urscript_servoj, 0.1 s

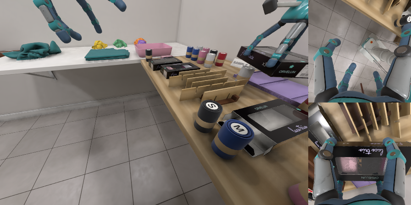R joints 97 72 -99 102 104 -73 97, 470 -323 138, 0 -1 -100, 63 -78 1, 126, tips 0 -72 122, 72 0 122, 0 72 122, -72 0 122. L joints 92 65 -77 112 -73 72 -25, 431 167 198, 3 -26 -96, -1 -97 26, 106, tips 0 98 106, 63 0 123, 0 -21 123, -63 0 123. Torso joints 411. Base. Camera 163 3 215, 78 3 -62, 4 -100 0
servoj([1.6970, 1.2569, -1.7261, 1.7816, 1.8076, -1.2691, 1.6849]) # right
rq_move(0) # right
set_thumb([0.000, -0.072, 0.122]) # right
set_index([0.072, 0.000, 0.122]) # right
set_middle([0.000, 0.072, 0.122]) # right
set_ring([-0.072, 0.000, 0.122]) # right
servoj([1.6134, 1.1348, -1.3483, 1.9588, -1.2737, 1.2514, -0.4399]) # left
rq_move(40) # left
set_thumb([0.000, 0.098, 0.106]) # left
set_index([0.063, 0.000, 0.123]) # left
set_middle([0.000, -0.021, 0.123]) # left
set_ring([-0.063, 0.000, 0.123]) # left
set_torso([0.411])
set_base([0.000, 0.000, 0.0000])

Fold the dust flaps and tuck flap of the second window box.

servoj([1.6847, 1.3262, -1.7608, 1.7182, 1.8203, -1.2577, 1.8309]) # right
rq_move(20) # right
set_thumb([-0.001, -0.056, 0.126]) # right
set_index([0.054, -0.003, 0.127]) # right
set_middle([-0.004, 0.051, 0.127]) # right
set_ring([-0.054, -0.003, 0.127]) # right
servoj([1.6157, 1.1359, -1.3469, 1.9585, -1.2712, 1.2537, -0.4404]) # left
set_index([0.062, 0.000, 0.123]) # left
set_ring([-0.062, 0.000, 0.123]) # left
set_torso([0.410])
set_base([0.000, 0.000, -0.0002])
